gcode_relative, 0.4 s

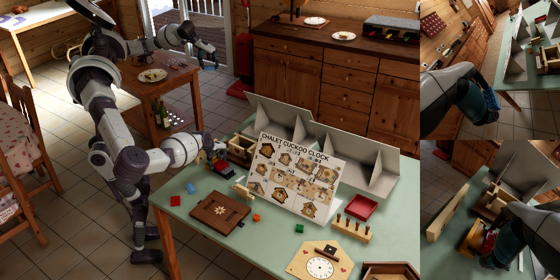R 538 -236 47, -1 -1 -100, 79 61 -1, 47, tips 21 11 153, 21 104 155, 9 54 83. L 574 298 353, 1 0 -100, -97 26 -1, 34, tips 21 -24 153, 21 -101 155, 8 -56 78. Base. Camera 446 -1797 1295, 3 82 -58, 99 -10 -9

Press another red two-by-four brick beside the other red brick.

T1 G91 G1 X0.2 Y0.0 Z8.4 A0.0 B0.0 C0.0 S47.1
T1 M100 (thumb) 0.0 3.1 0.0
T1 M100 (index) -0.2 -1.2 0.0
T1 M100 (middle) 0.0 -0.5 6.3
T2 G91 G1 X0.0 Y0.0 Z0.0 A0.0 B0.0 C0.0 S18.8
